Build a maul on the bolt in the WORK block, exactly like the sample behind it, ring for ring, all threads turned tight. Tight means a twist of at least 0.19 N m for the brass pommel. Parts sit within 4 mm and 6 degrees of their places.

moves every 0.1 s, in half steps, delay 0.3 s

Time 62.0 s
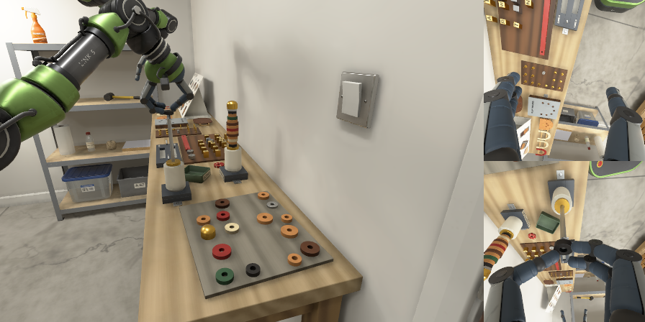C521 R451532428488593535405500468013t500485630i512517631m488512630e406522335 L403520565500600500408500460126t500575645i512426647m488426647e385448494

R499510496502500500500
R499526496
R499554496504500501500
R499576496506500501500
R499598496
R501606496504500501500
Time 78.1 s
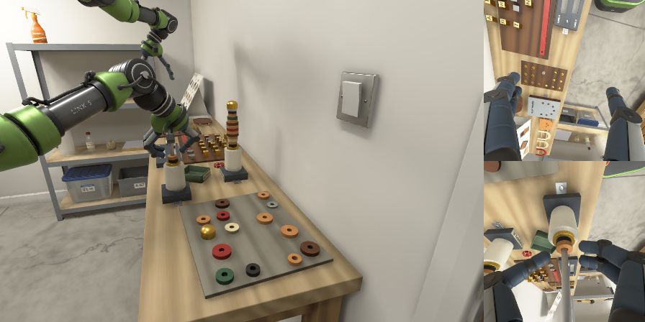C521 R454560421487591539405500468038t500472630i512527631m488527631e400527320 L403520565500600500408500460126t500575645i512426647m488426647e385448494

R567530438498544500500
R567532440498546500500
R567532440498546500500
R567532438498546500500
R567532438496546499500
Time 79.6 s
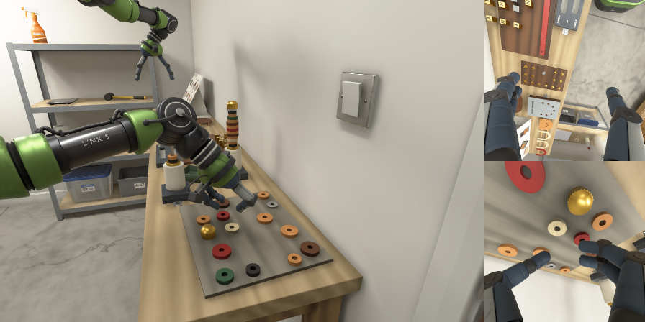C521 R494581383518593533413499548038t500472630i512527631m488527631e403527316 L403520565500600500408500460126t500575645i512426647m488426647e385448494

hold
R498508498
R498518498
R498530498
R498538498
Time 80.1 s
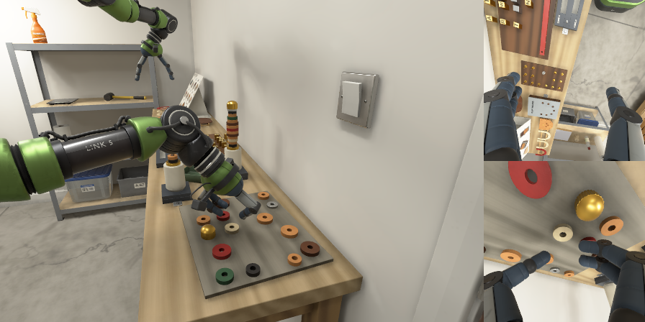C521 R494583383518593533413500549038t500472630i512527631m488527631e403527317 L403520565500600500408500460126t500575645i512426647m488426647e385448494

R497534495
R499526496
hold
R498506498
hold
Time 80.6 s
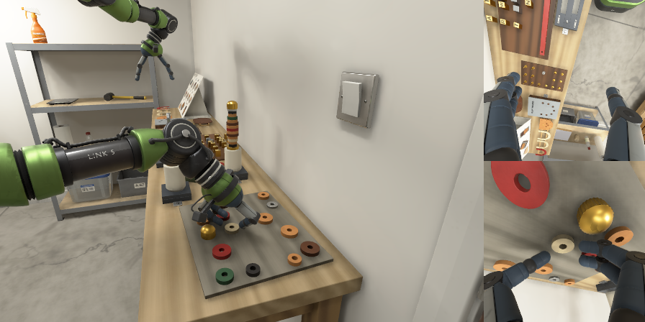C521 R494590383518593533413500549038t500472630i512527631m488527631e403527317 L403520565500600500408500460126t500575645i512426647m488426647e385448494

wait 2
Rt500509500i500492500m500492500
Rt500512500i500488500m500488500
Rt500512500i500488500m500488500
Rt500501499i500500499m500500499
Rt500501498i500499498m500502499
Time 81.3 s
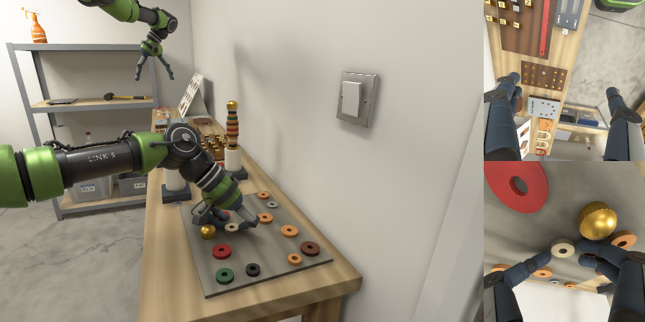C521 R494591383518593533413500549027t500478630i512522631m488522631e403527317 L403520565500600500408500460126t500575645i512426647m488426647e385448494

Rt500500498
R500496498t500505498i500494498m500496499
R498482498t500506498
R494460503500496500500i500494499m500495499
R484436512500490498500i500493498
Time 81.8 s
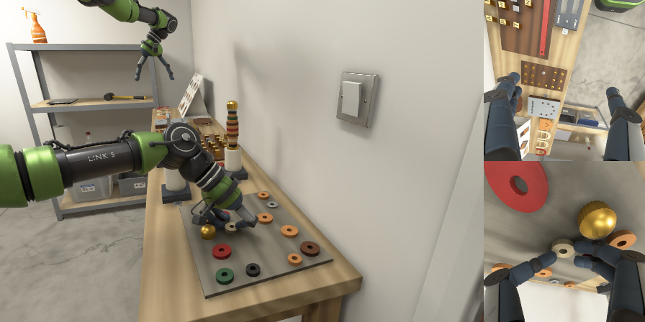C521 R494590383518593533413500549021t500482628i512520630m488518630e403527317 L403520565500600500408500460126t500575645i512426647m488426647e385448494

R472416525500482500500t500506497m500498499
R460406539502472500500t500505498m500499500
R453402550502464500500t500503499i500495498m500501501
R446402553500460500500t500504499i500494498m500501501
R444402555500458500500t500505498i500493498
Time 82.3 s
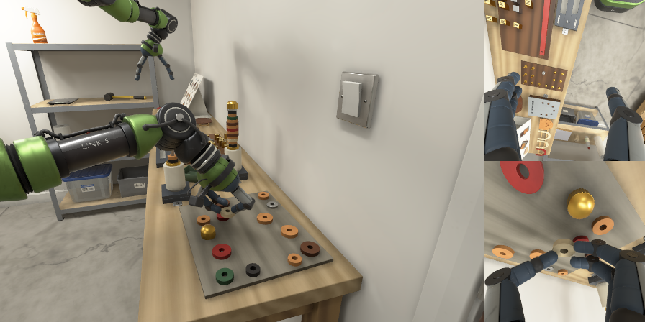C521 R489575388514593535408500538018t500482629i512521631m488514629e402527316 L403520565500600500408500460126t500575645i512426647m488426647e385448494

R444402555500458500500t500506497m500499499
R446400555502458500500t500507496i500492497m500498499
R446400557502458500500
R444402555500460500500t500508495i500491496m500498499
R444402557500460502500t500507497i500491497
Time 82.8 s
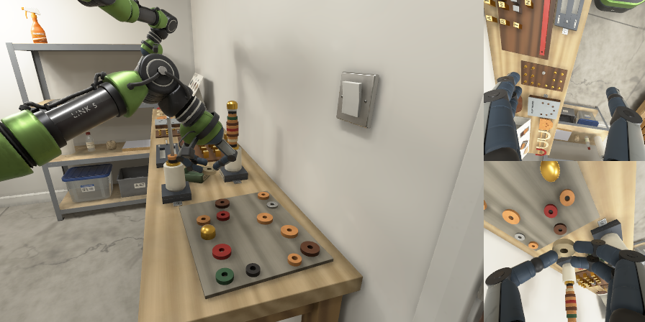C521 R478556400505593537401501511018t500483629i512521631m488514629e402527318 L403520565500600500408500460126t500575645i512426647m488426647e385448494

R442406557500458502500t500506497i500492497m500500501
R439412560502458502500t500503499i500494498m500502501
R435428566502464500500
R430446569500474500500
R430466567500484500500
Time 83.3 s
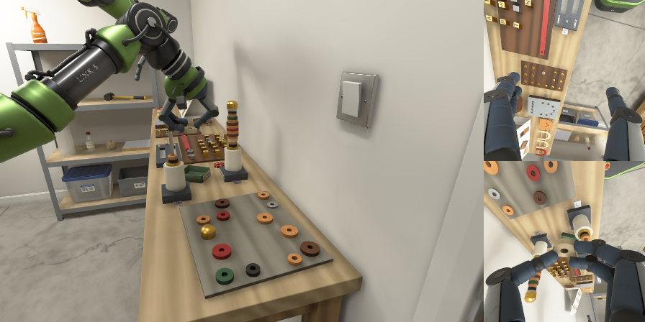C521 R466535413493593537402500480018t500483629i512521631m488513629e407524327 L403520565500600500408500460126t500575645i512426647m488426647e385448494

R435484560
R452498544
R473508523
R489508507
hold
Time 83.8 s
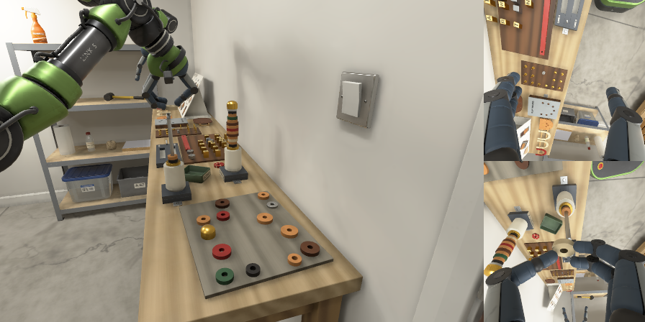C521 R452528427488593535405500468019t500482629i512520631m488515629e407522336 L403520565500600500408500460126t500575645i512426647m488426647e385448494

hold
hold
hold
R498500498
R501504496
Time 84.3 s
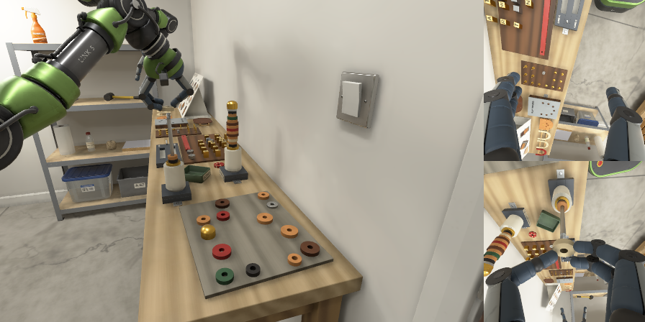C521 R451530428488593536405500468019t500482629i512520631m488515629e407522336 L403520565500600500408500460126t500575645i512426647m488426647e385448494

R501506494
R501508494
R501510494
R501510496
R499510496
R498506498
hold
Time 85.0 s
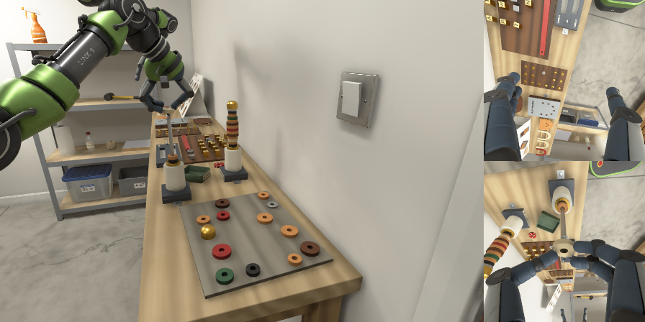C521 R451531428488593535405500468019t500482629i512520631m488515629e406522335 L403520565500600500408500460126t500575645i512426647m488426647e385448494

hold
hold
R499508496
R499522496502500500500
R499546496504500501500
R500566498506500501500
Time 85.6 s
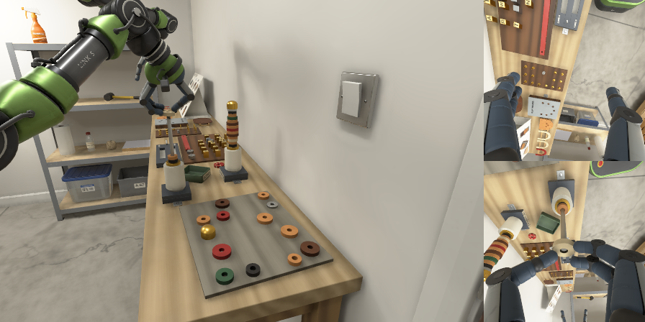C521 R451533428488593536405500468019t500482629i512520631m488515629e406523334 L403520565500600500408500460126t500575645i512426647m488426647e385448494

R499586496
R499594496504500501500
R499592496
R501580496
R500560498
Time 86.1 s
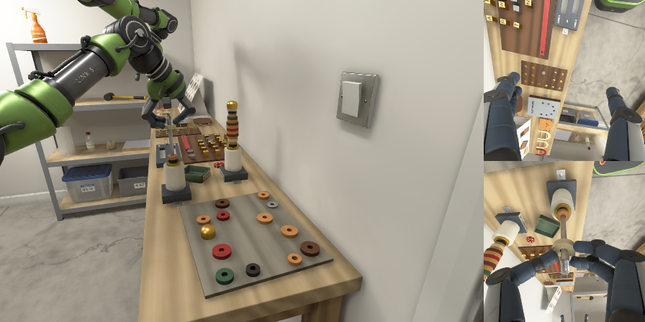C521 R451546428487592538405500468019t500482629i512520631m488515629e403525328 L403520565500600500408500460126t500575645i512426647m488426647e385448494

R498540498
R498522498
hold
hold
Rt500505497i500494498
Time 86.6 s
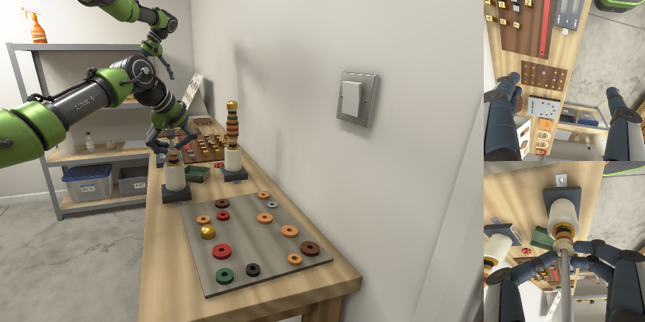C521 R451560428487592538405500468019t500482629i512520631m488515629e401525325 L403520565500600500408500460126t500575645i512426647m488426647e385448494

Rt500506497i500493498m500499500
Rt500507496i500492497m500498499
R499500496t500503499i500496499m500499500
Rt500500501i500499500m500501500
Rt500498501i500501500m500503501
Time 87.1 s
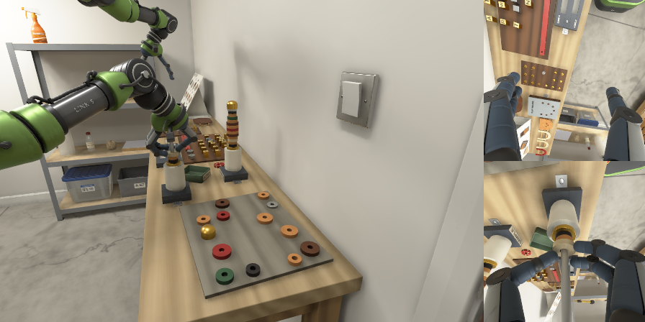C521 R451561428488591538405501468018t500483629i512521631m488515629e401525325 L403520565500600500408500460126t500575645i512426647m488426647e385448494

Rt500497500i500503500m500504500
Rt500495500i500504500m500505501
Rt500490500i500508500m500510501
Rt500489500i500505499m500509501
Rt500492500i500503499
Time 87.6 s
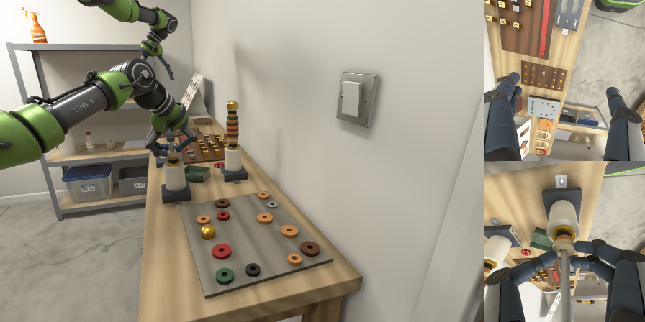C521 R451561428488592538405501468023t500480629i512523632m488517629e401526325 L403520565500600500408500460126t500575645i512426647m488426647e385448494

Rt500498500i500500499m500504500
Rm500502500
hold
hold
R501492494
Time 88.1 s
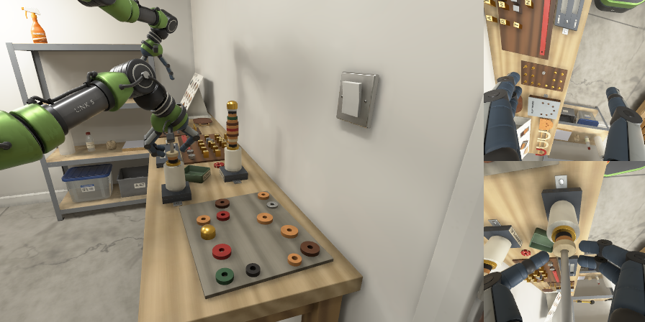C521 R451561428487591538405500468039t500471629i512527631m488527630e401526325 L403520565500600500408500460126t500575645i512426647m488426647e385448494

R502484488
R508480469
R520484438
R531498417500506500500
R540514411500518502500
R546530415498530500500
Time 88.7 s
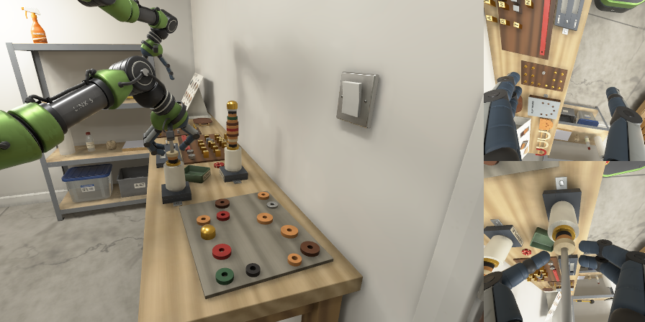C521 R453558423488591538405501468039t500472629i512527631m488527630e401526322 L403520565500600500408500460126t500575645i512426647m488426647e385448494

R551544424498538500500
R552554432496542499500
R553556437496542499500
R551556436496542499500
R551556436498544500500
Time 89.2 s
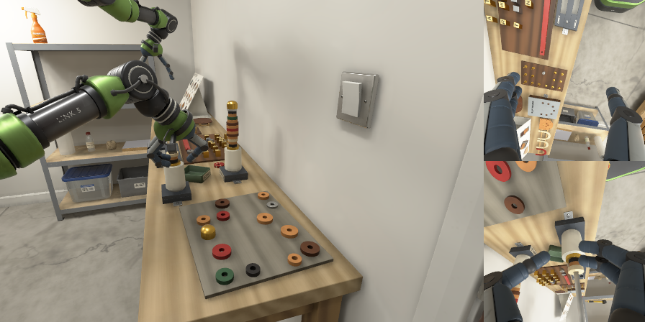C521 R463565406495592539401500489039t500472629i512527631m488527630e397527313 L403520565500600500408500460126t500575645i512426647m488426647e385448494

R547556440498538500500
R539554451498524498500
R527546463498512498500
R515536480
R505522491
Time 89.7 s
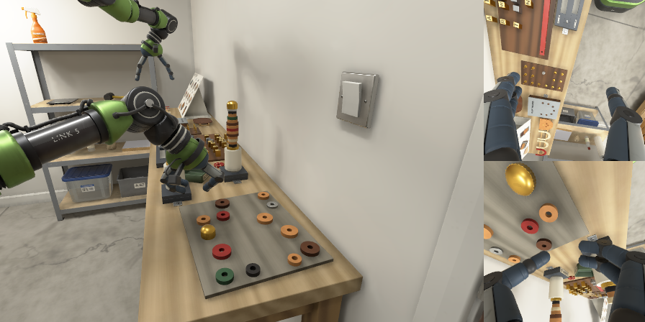C521 R473576395505592538401499516039t500472629i512527631m488527630e395528311 L403520565500600500408500460126t500575645i512426647m488426647e385448494

hold
hold
hold
R500506498
R500516498
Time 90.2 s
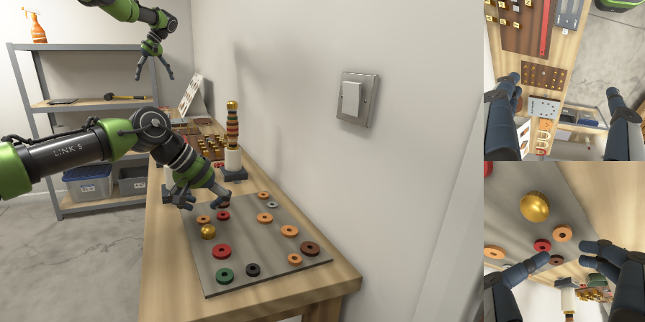C521 R476583391507593537402500519039t500472629i512527631m488527630e395528311 L403520565500600500408500460126t500575645i512426647m488426647e385448494

R502530500
R500538500
R500536498
R498526498
R498514498
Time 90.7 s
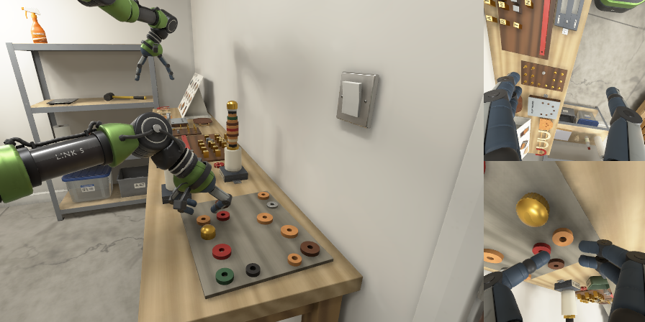C521 R477587392507593537402500519039t500472629i512527631m488527630e396528311 L403520565500600500408500460126t500575645i512426647m488426647e385448494

hold
hold
hold
Rt500504500i500496500m500496500
Rt500512500i500488500m500488500
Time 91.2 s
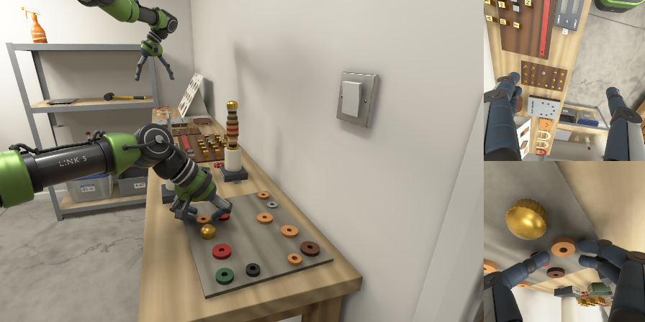C521 R476591392507593537402500519038t500472629i512527631m488526630e396528311 L403520565500600500408500460126t500575645i512426647m488426647e385448494

Rt500512500i500488500
Rt500506500i500495500m500495500
Rt500500498i500499498m500501499
R499502496t500500498m500502499
R499500496t500505498i500495498m500497499
R501488496t500506498m500495499
R498474498i500494499
